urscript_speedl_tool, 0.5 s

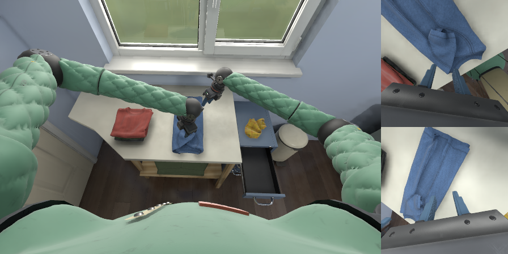R 94 741 632, -33 94 2, 75 25 62, 40. L -34 736 432, -17 98 5, 51 13 -85, 40. Base. Head 0 57. Camera 1637, 0 85 53, 100 0 0

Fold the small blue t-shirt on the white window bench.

speedl(in_tool([-0.139, -0.099, -0.016, -0.21, -0.13, -0.65]), a=5) # right
rq_move(162) # right
speedl(in_tool([-0.097, -0.020, 0.014, -0.07, 0.25, 0.50]), a=5) # left
rq_move(162) # left
set_base([0.000, 0.000, 0.000])
set_head([0.00, 0.00])
